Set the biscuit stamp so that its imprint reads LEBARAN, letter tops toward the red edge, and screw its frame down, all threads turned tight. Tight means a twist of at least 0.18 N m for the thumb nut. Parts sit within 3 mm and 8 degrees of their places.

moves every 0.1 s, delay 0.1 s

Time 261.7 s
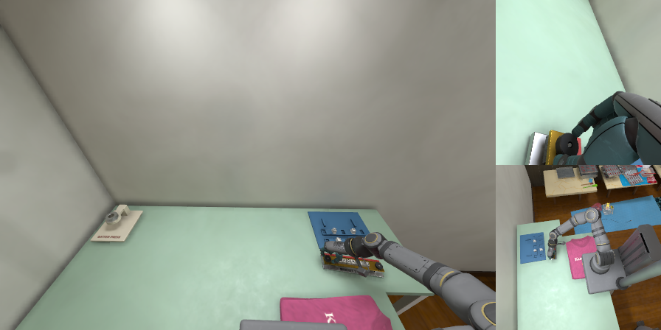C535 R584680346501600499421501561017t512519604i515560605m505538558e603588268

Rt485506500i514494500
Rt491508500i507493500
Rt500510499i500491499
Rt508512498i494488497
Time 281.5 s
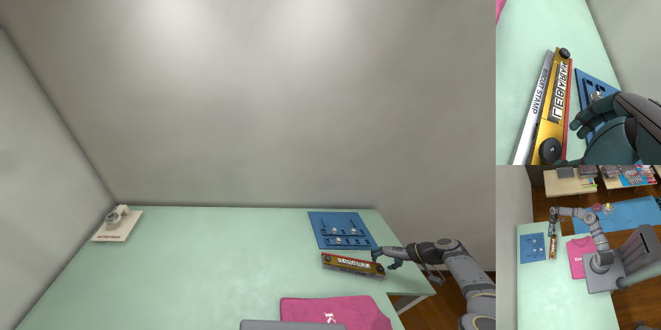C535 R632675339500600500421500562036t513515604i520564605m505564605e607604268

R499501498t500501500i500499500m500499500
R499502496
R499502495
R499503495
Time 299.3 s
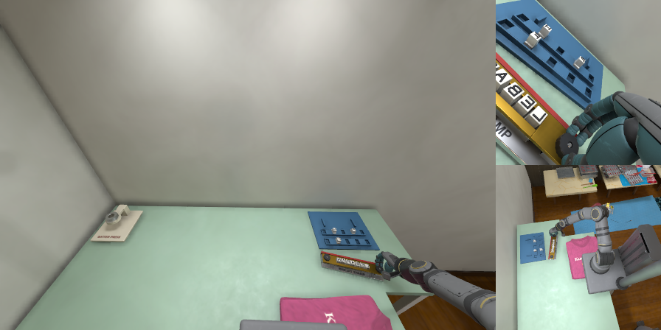C535 R632681336500600499524501597016t508525603i519554605m505552604e599580261

hold
R497500501t514530486i498482493m500494498
Ri498481493m500498500
hold
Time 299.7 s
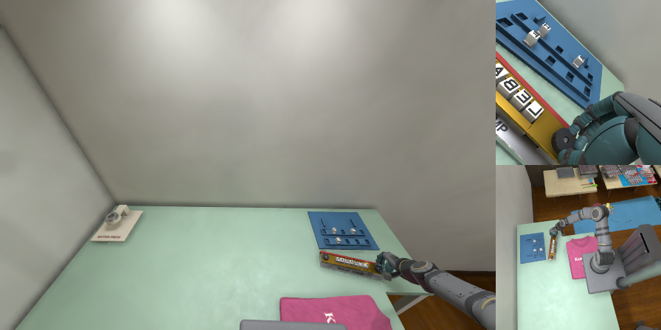C535 R632681336500600500523500597012t514527604i518556605m505546602e599581261

Rt510527487i499480492m500499500
R497500502t507520492i499485495m501500500
R496499504t500505498i500495499m500501500
R496498504t497498500i499501500
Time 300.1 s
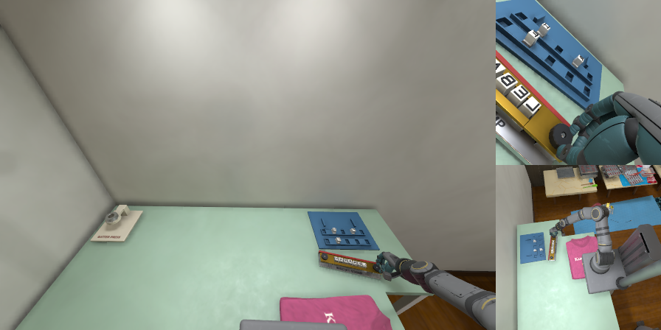C535 R632681337500600500523500597010t516528603i518556605m505546602e599581261

Rt497497500i500502500m500502500
R499499502t499498500i500502500m500503500
Rt500498500i500503500m500504501
Rt500494500i500506500m500508501
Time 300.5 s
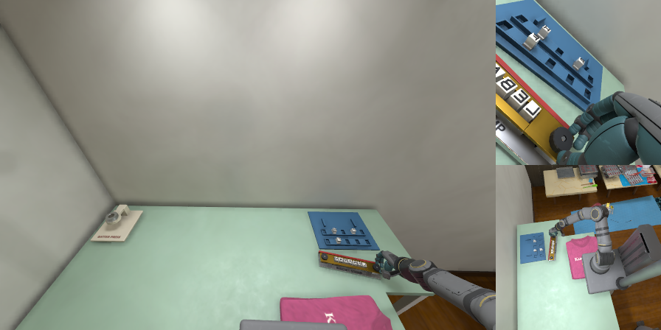C535 R632680337500600500523500597017t514524604i518559606m505548602e600580261

Rt500491500i501507500m500512502
Rt499493501i502503500m500511502
Ri502500500
R499499500t499498501m500505501
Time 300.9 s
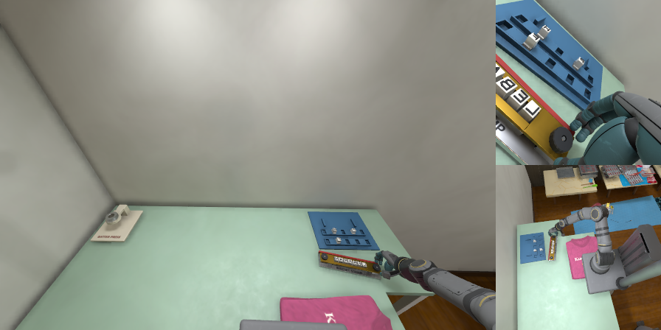C535 R632680337500600500523500597033t513516604i520564606m505561605e600580261

R499491500501501500500t500493500i500505500m500508500
R500482500501503499500t500488500i500511500m500513500
R500473500503508498500t500484500i500516500m500517500
R499467499506513498500t500483499i500517499m500518500
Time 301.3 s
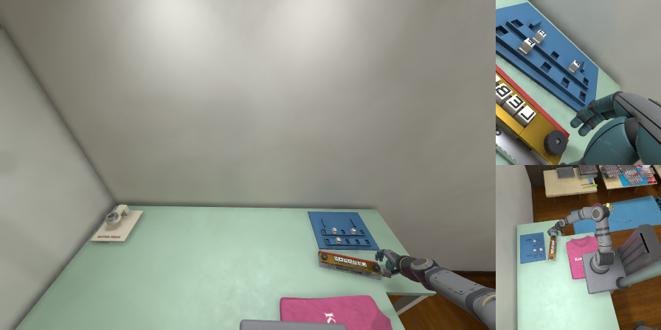C535 R632675337501600501527498596056t513505605i520574606m505574605e597576260

R495461497508517497500t500484498i500513499m500516500
R492458493508518497500
R487459490508519496500t500494499i500505499
R484462487508518496500
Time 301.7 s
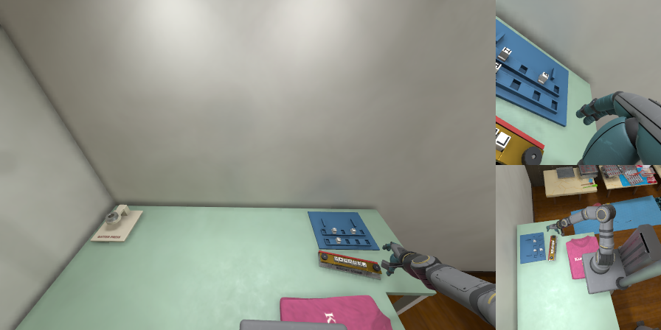C535 R629660335506599511548487587081t513490603i520587605m505589605e585564257

R483468487507518495500
R484474488506518495500
R487481491506518494500
R490486492506518494500
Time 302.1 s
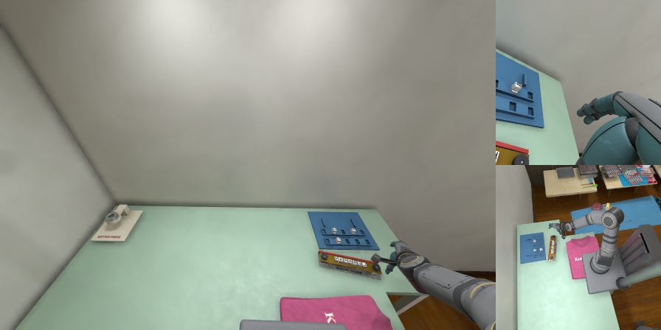C535 R624649330516597518566476571081t513489603i520589604m505589605e569554257

R494491495504512496500
hold
hold
R501500501500500500500
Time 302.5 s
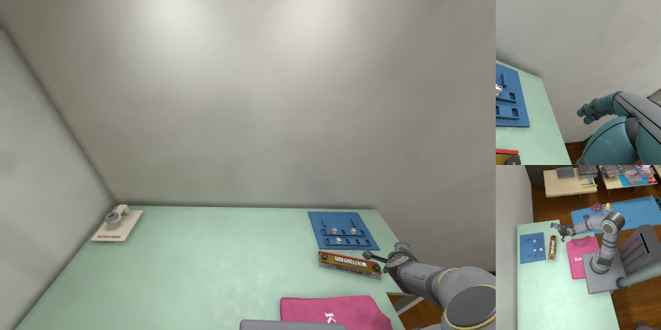C535 R623647329522596519572471563081t513489603i520589604m505589605e563551260

hold
R500500501
hold
hold
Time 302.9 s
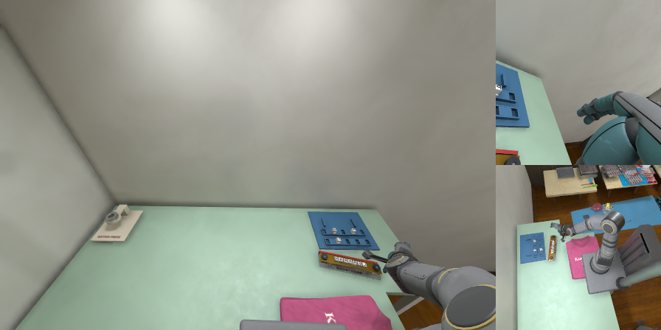C535 R622647329522596519572471563081t513489603i520589604m505589605e563551260

hold
hold
hold
hold
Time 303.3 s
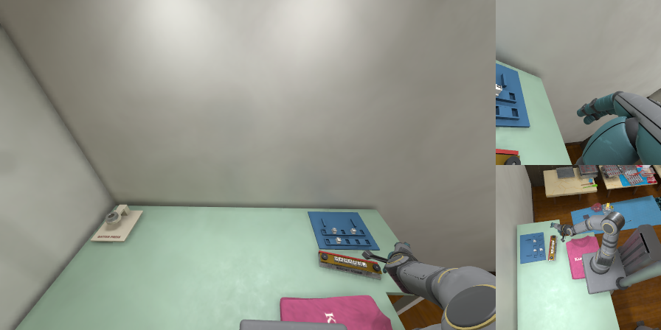C535 R622647329522596519572471563081t513489603i520589604m505589605e563551260

done
